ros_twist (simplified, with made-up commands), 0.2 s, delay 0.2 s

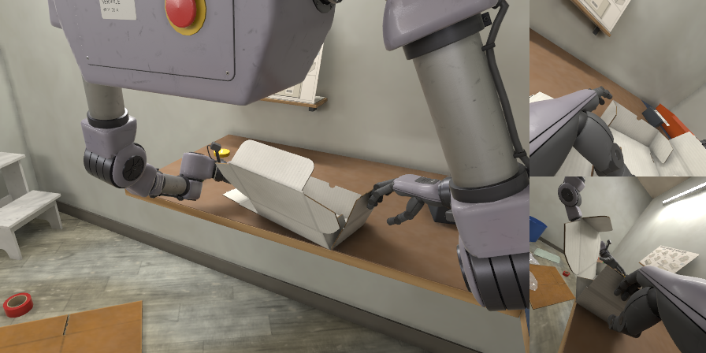R 371 -212 930, 13 42 -90, 27 86 44, 38, tips 15 34 124, 24 87 126, 5 87 125, -14 87 122, -37 88 109. L 449 116 906, -6 -97 -24, -100 4 7, 96, tips 16 38 107, 29 -132 104, 5 -134 105, -19 -133 102, -45 -125 82. Base. Camera -383 -290 1350, 81 42 -42, 46 -89 2

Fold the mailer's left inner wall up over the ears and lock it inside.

right_twist: {linear: {x: 0.000, y: 0.000, z: 0.000}, angular: {x: 0.00, y: 0.00, z: 0.00}}
right_gripper: {position: 0.038}
right_thumb: {thumb_x: 0.000, thumb_y: 0.000, thumb_z: 0.000}
right_index: {index_x: 0.000, index_y: 0.000, index_z: 0.000}
right_middle: {middle_x: 0.000, middle_y: 0.000, middle_z: 0.000}
right_ring: {ring_x: 0.000, ring_y: 0.000, ring_z: 0.000}
right_little: {little_x: 0.000, little_y: 0.000, little_z: 0.000}
left_twist: {linear: {x: 0.051, y: -0.019, z: -0.018}, angular: {x: -0.01, y: 0.01, z: -0.01}}
left_gripper: {position: 0.096}
left_thumb: {thumb_x: 0.000, thumb_y: 0.000, thumb_z: 0.000}
left_index: {index_x: 0.000, index_y: 0.000, index_z: 0.000}
left_middle: {middle_x: 0.000, middle_y: 0.000, middle_z: 0.000}
left_ring: {ring_x: 0.000, ring_y: 0.000, ring_z: 0.000}
left_little: {little_x: 0.000, little_y: 0.000, little_z: 0.000}
cmd_vel: {linear: {x: 0.000, y: 0.000}, angular: {z: 0.00}}
